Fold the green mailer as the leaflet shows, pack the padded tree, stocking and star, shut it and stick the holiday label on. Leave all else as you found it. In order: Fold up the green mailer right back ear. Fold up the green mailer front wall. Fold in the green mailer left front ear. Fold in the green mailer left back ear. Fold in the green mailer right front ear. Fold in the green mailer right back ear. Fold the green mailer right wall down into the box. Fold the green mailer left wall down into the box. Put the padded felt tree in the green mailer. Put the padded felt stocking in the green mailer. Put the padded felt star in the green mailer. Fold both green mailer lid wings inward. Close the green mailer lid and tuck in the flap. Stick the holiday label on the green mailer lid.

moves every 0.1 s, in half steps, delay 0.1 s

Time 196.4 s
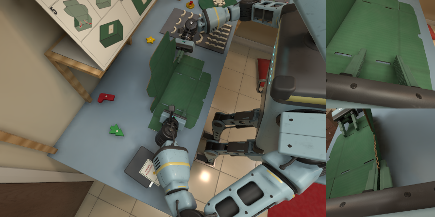C565 R528676403464540416416526548002e619628456 L526680334534550580592501461056e524624221

hold
hold
R497498499498502501538 L513496501488500503460
L524466505481500506460
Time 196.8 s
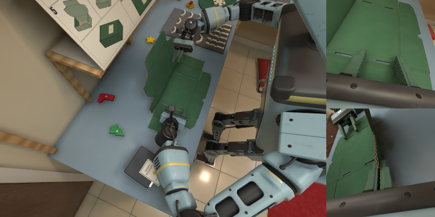C565 R528676403464540415417528548006e619628456 L527680334533552578592500461048e523622221

L531454517478500509460
R501502502 L540470518472500512466
R509496516503500501500 L548484521470500512500
R521482545506500500500 L551490522469500513500e466484560
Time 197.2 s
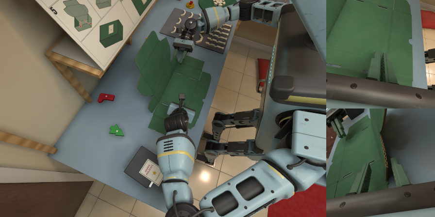C565 R528675405464540416417527549040e620628456 L537672339528570565592500461000e515610228

R532474556516498497500 L554494525467500514500e467502572
R539476536528496495500 L555496527467498514500
R539484510536496492500 L555496529467498514500
R533488486538496493500 L557498526465498515500
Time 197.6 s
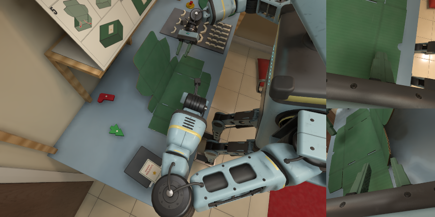C565 R536670411468559426417520552040e627618461 L549671345520587546592500461000e508611247

R523492467537494491500 L558500525465500515500
R509494455537492491500 L559500527467500514500
R497496451536492492500 L559502527467500514500e506484647
R491498452536494492500 L558506525465500515500e518482646
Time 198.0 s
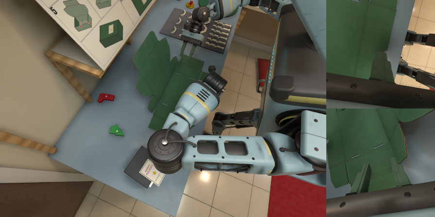C565 R538669401476578443415511551040e622611462 L562671350509597522592500461000e506608277

R489498453537492489500 L553516523465500515500
R485498454537492489500 L544532516467500514500
R482502453537492489500e410478473 L529536507474500511500
R482504453537492489500 L513520501487500505500
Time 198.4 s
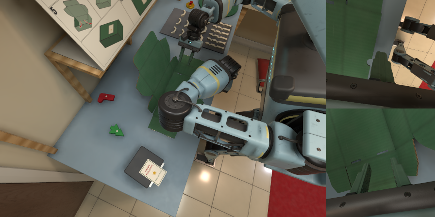C565 R534668392485593465412504548040e605608458 L570677354500600501592500462000e513609301

R485510454537492489500 L502506499496500502500
R487522460536492487500
R489532468536492487500
R491542480533492486500
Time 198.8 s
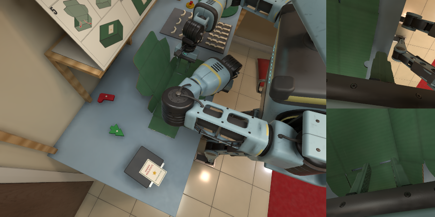C565 R532673384494599488410500543040e586605447 L570677353500600500592500462000e514609302

R495538489528492488500
R498520494
hold
R503500501500500500500
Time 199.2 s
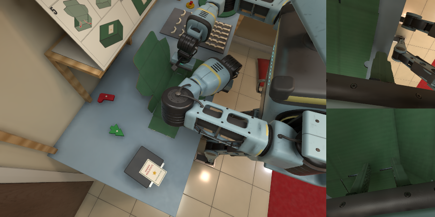C565 R531677383500600500408500540040e579606441 L570677353500600500592500462000e514609302

hold
R500506500 L500506500
R500520500 L498518501
R500528500 L496526502
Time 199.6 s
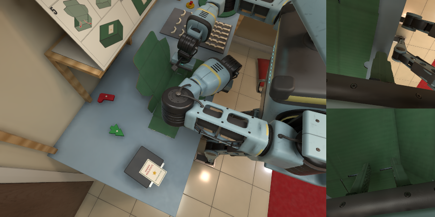C565 R531680383500600500408500540040e579607441 L570679354500600500592500462000e514610302

R500526500 L496524500
R499520498 L497520499
R499518498 L498516501
R500520500 L498512501
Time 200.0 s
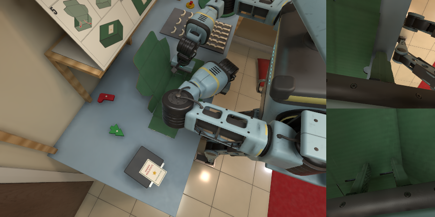C565 R531682383500600500408500540040e579609440 L569682353500600500592500462000e514612302

hold
hold
hold
R500522500 L491508504
R499524498 L485504506
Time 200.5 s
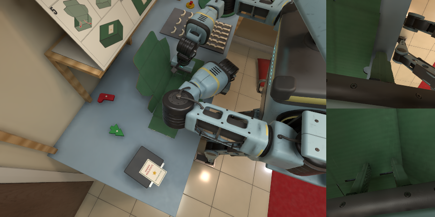C565 R531682383500600500408500540040e579609440 L569682354500600500592500461000e514612302

L482502508
L482500508
L487500505
L493500503501500502500
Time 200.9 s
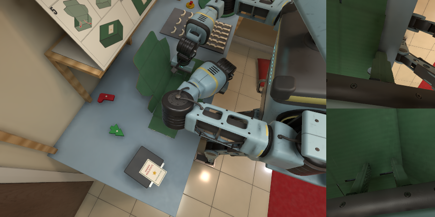C565 R531682383500600500408500540040e578609440 L567682354500600500592500461000e514612301

L493498503506500515500
L493496503512502528500
L491494504515500535500
L491492504515500535500
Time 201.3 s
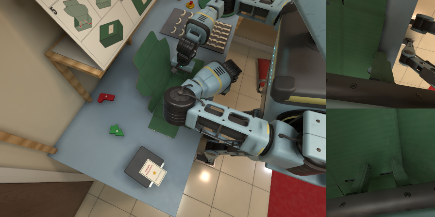C565 R531682383500600500408500540040e578609440 L567682354481598508590520462000e516610306

L491492504515500535500
L489488505515500535500
L480466509511500526500
L470448512507500517500e500456511
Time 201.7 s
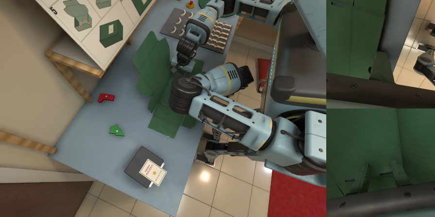C565 R531682383500600500408500540040e578609440 L566678355463592515584540463000e520607313

L473460513
hold
hold
L492498506
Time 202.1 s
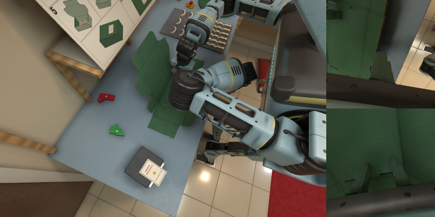C565 R531682383500600500408500540040e578609440 L564673356461590516583543464000e519602313

L488498507
L475496513
L459492517
L446486512
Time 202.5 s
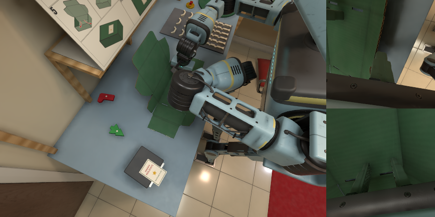C565 R531682383500600500408500540040e578609440 L560671357460590517583543464000e518601312

L442484501
L440484491
L439488489501498502500
L437496490
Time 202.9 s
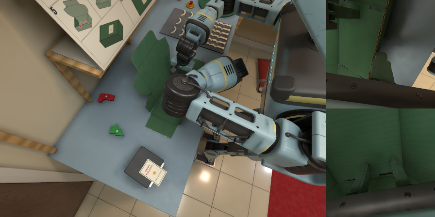C565 R531682382500600499409500541040e578609440 L550669356460590517583543464000e512596303

L436506492
L439518495
L445528499
L456536503
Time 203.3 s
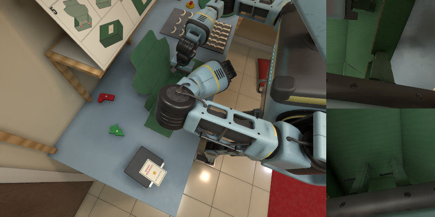C565 R531682382500600499409500541040e578609440 L537673355460590518583544465000e509596295

L468538507e498512494
L480526504
L489516500497498497500
L502498495492498486500
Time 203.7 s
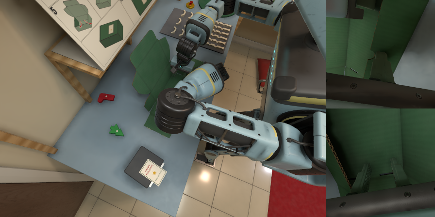C565 R531682382499600499409500541039e578609440 L536675356460590518583544465000e509597294

L519478488487500475500
L535470481488500471500
L546472476488500472500
L551486476488500472500
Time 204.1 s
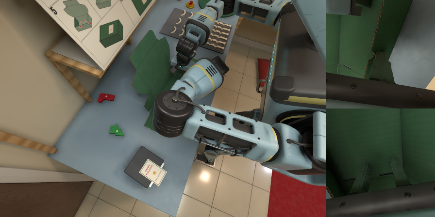C565 R531682382500600500409500541039e578609440 L543669352478597510589524462000e507595290

L550498479487500473500
L549512482487500473500
L541520485489500474500e501520497
L522514491493500483500
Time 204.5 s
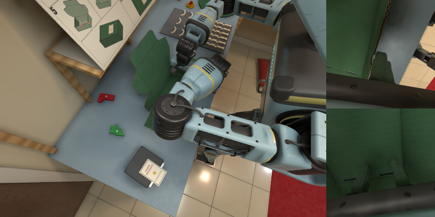C565 R531682382500600499409500541039e578609440 L553671348499600500592501461000e507599289

L506506498
hold
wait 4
L496500502
hold
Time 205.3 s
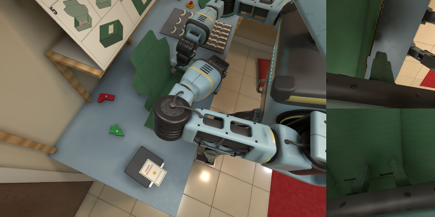C565 R531682382500600499409500541039e578609440 L554672348500600500592500461000e507599289

hold
hold
R506510504 L495464489505500496500
R510498502 L489430474510500492500
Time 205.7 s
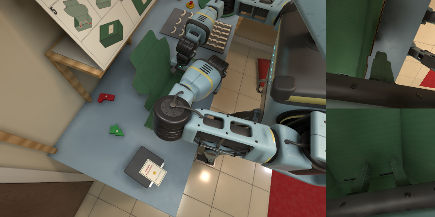C565 R531682382500600499409500540040e578609440 L553669347501600501592499461000e507598287

R530492489 L478432459519500488500
R545488477 L473456451527500482500
R533492482 L463478444530500479500
R512498493 L459492439529500477500
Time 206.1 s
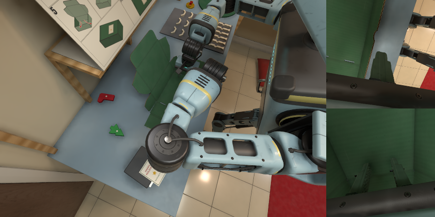C565 R538680380500600500408500540040e580608441 L547658337513597519592496460000e504596259

L462502436529500477500
L466508434529500477500e552522346
Re496494500 L471512432530500479500e568516357
L476514432530500479500
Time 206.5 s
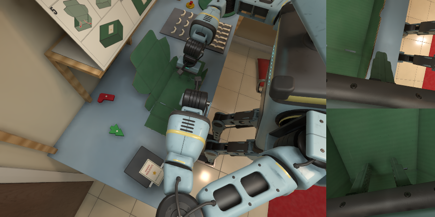C565 R538680379500600500408500540040e580608442 L540659323528587540590490458000e515601225

L479514431530500479500
L481514434528500479500
L489510459517500489500
L496504486
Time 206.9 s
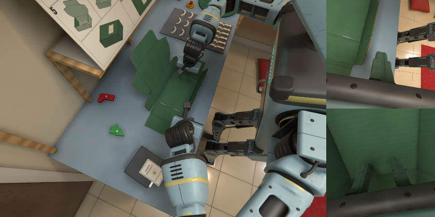C565 R538680379500600500408500540040e579608441 L536661310539574556589486457000e530603206

hold
hold
hold
hold
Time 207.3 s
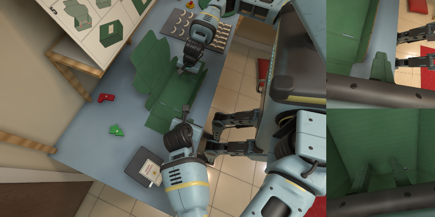C565 R538680379500600500408500540040e579608441 L536661310539574555589486456000e530603206

R502500499
L502502499
R502500499
hold
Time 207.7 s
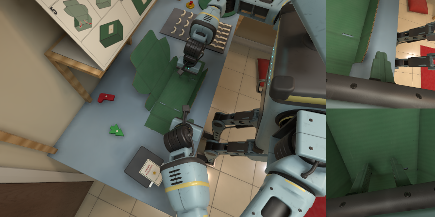C565 R538680379500600500408500540040e579608441 L536661310539574555589486456000e530603206

hold
hold
R500502500500500500540
R500502500500500500540
R500500500500500500540
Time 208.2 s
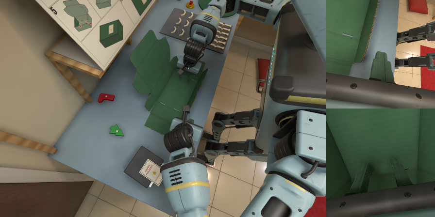C565 R538680379500600500408500540064e579608441 L536661310539574555589486456000e530603206

R500500500500500500540
R500500500500500500537
hold
hold
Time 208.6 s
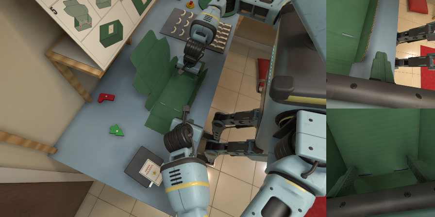C565 R538680379500600500408500540108e579608441 L536661310539574555589486456000e530603206

hold
L499518498
L497548497
R499506498 L496564506
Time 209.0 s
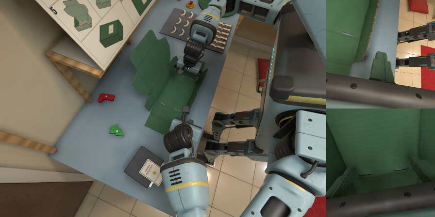C565 R538680379500600500408500540108e579608441 L536668309539574555589486456000e529604206

R499516498 L492562523
R500520500 L481544527
R501520502 L465522519e479508526
R501524502 L453510513e481502523
